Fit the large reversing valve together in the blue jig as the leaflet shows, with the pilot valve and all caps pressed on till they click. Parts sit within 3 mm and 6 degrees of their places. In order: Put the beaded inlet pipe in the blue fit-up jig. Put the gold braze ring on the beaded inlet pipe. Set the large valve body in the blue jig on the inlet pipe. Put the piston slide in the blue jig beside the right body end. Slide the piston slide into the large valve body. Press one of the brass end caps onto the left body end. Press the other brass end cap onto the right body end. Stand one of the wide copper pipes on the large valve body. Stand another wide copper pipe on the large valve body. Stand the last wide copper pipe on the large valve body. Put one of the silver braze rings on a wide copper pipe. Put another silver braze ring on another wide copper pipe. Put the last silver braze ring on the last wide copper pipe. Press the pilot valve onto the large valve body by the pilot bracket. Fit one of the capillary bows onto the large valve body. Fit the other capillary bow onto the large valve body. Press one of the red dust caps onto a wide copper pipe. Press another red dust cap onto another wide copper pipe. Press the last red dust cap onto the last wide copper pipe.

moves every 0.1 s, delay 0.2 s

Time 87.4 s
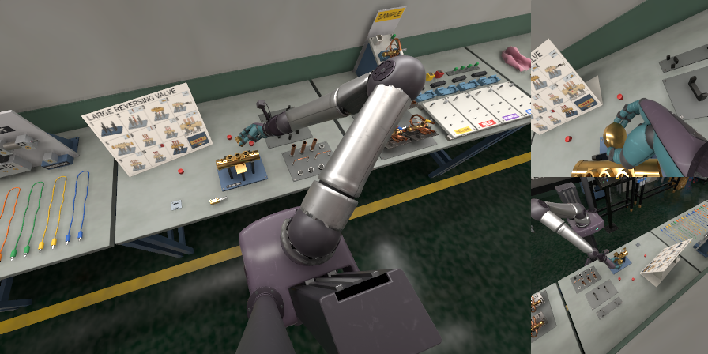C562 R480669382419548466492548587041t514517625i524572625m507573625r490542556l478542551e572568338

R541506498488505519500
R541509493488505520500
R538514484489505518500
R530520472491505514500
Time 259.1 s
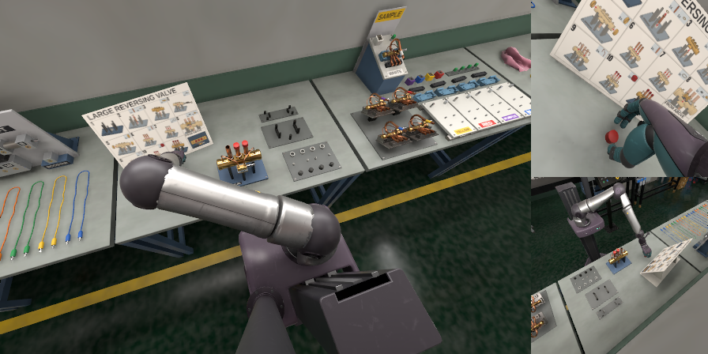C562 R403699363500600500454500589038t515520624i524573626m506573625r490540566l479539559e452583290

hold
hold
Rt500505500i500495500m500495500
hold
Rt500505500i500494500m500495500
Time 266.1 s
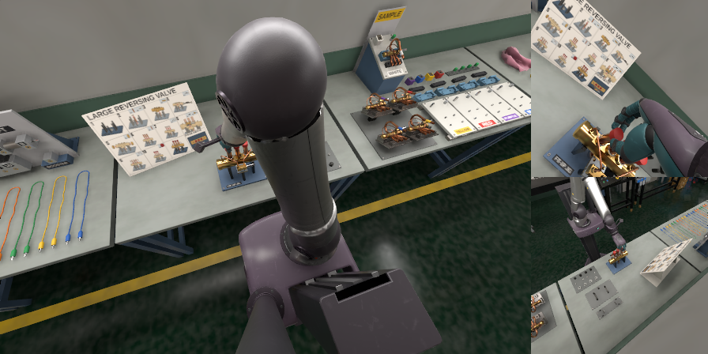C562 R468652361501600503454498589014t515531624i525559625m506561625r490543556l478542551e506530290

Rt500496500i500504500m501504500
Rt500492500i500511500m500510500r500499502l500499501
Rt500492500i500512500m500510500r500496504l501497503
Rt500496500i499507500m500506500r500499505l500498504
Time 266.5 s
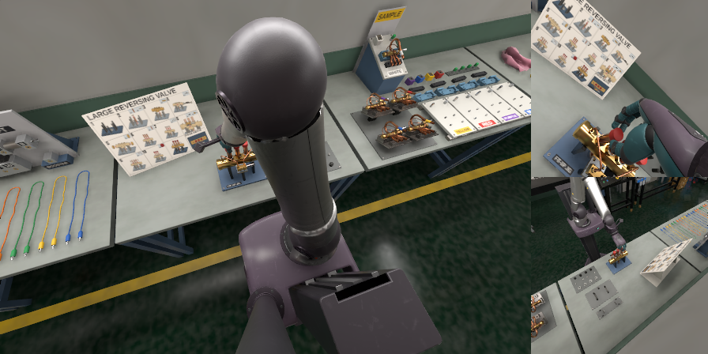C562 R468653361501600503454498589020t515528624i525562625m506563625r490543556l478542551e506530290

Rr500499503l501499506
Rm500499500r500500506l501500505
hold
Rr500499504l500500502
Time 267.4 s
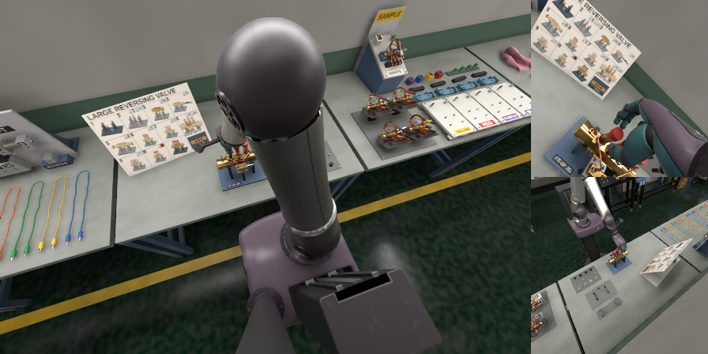C562 R468653361501600503454498589035t515522624i524571625m506571625r490540566l479540559e506530290

R507475495t501472500i500529500m500533500
R516468486t501477499
R522468480
R521475481t500494499i500504499
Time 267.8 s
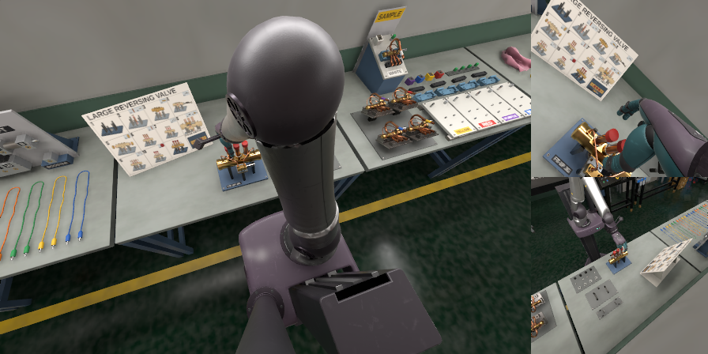C562 R469648360500600503454497589088t515497624i524599626m506600626r490540566l479540559e509529287

R516484485
R513490489
R511491490
R511492490e526498493
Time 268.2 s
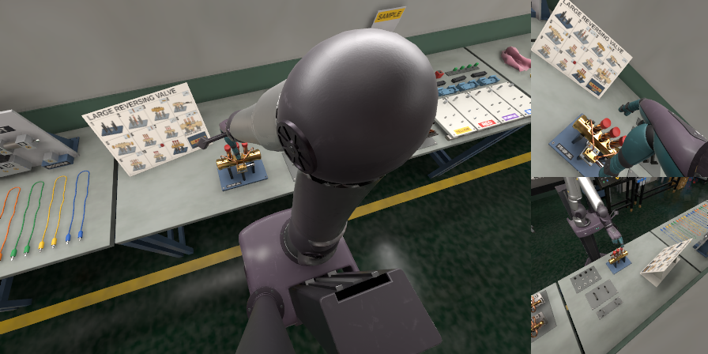C562 R475639354500600503454497589096t515487623i524605625m506606625r490540566l479540559e520526276

R511493488499500500500
R512492489
R514490489
R515487490
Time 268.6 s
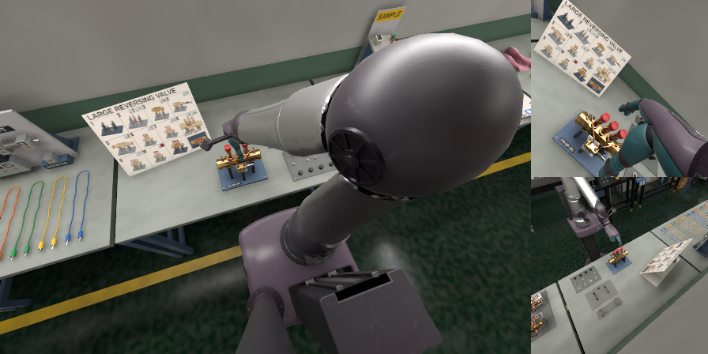C562 R478637351500600502454498589096t515488623i524605624m506606625r490540566l479540559e528525274

R512489492501500500500
hold
hold
hold
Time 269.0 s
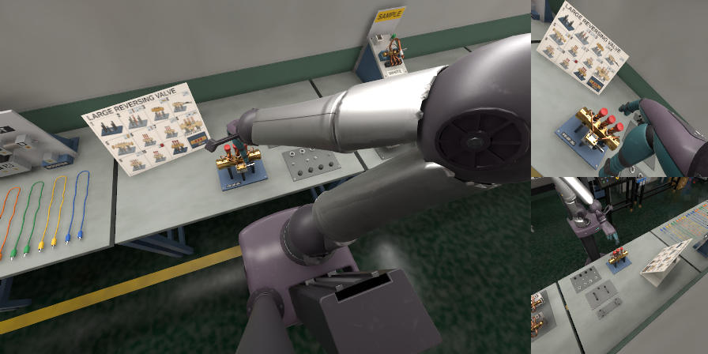C562 R482633347499600502454498589096t515488623i524605624m506606625r490540566l479540559e547526277

hold
hold
hold
hold
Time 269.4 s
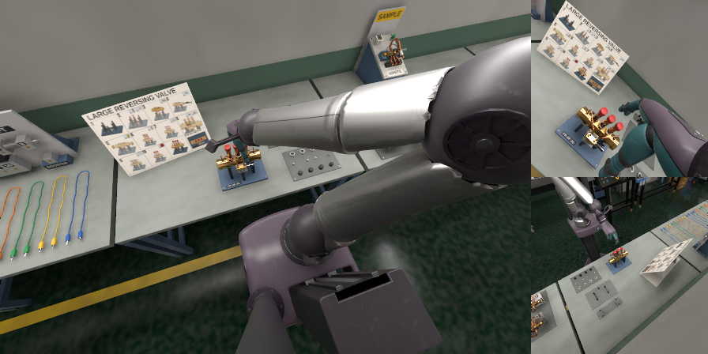C562 R482633347500600502454498589096t515488623i524605624m506606625r490540566l479540559e549526277

hold
hold
hold
hold
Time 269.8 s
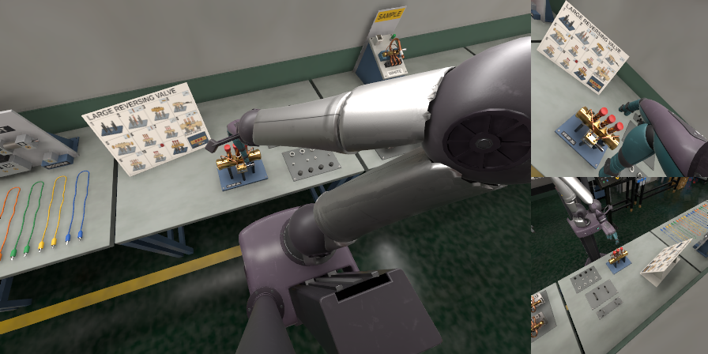C562 R482633347500600502454498589096t515488623i524605624m506606625r490540566l479540559e549526277

hold
hold
hold
hold
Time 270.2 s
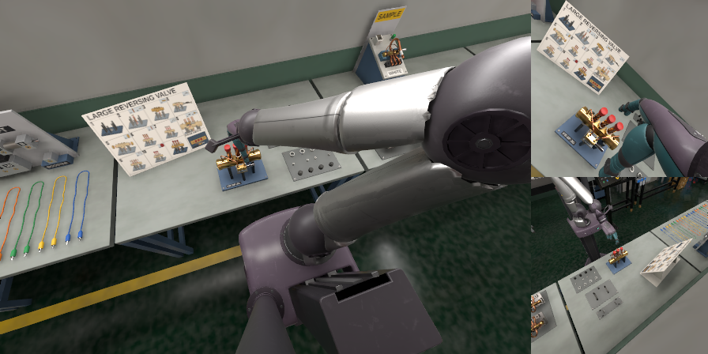C562 R482633347500600502454498589096t515488623i524605624m506606625r490540566l479540559e549526277

done
